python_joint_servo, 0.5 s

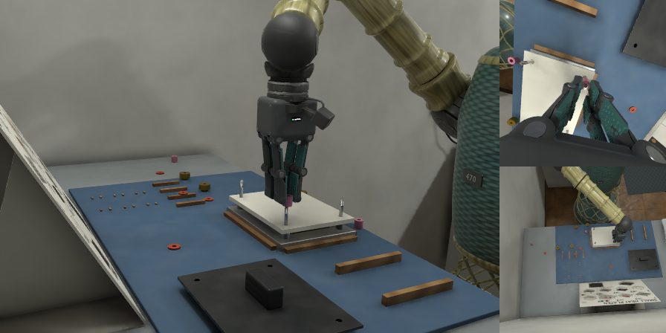R joints 133 3 53 90 -42 -66 -40, 702 163 101, 0 0 -100, 98 20 0, 14. Torso joints 420. Base. Camera 990 931 342, -28 -93 -24, -96 28 3
arm.servo_j([2.317, 0.050, 0.931, 1.572, -0.731, -1.151, -0.702])
arm.gripper.move(0.014)
torso.move(0.420)
base.move(0.000, 0.000, 0.000)

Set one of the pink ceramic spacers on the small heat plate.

arm.servo_j([2.309, 0.046, 0.921, 1.579, -0.738, -1.133, -0.699])
arm.gripper.move(0.009)
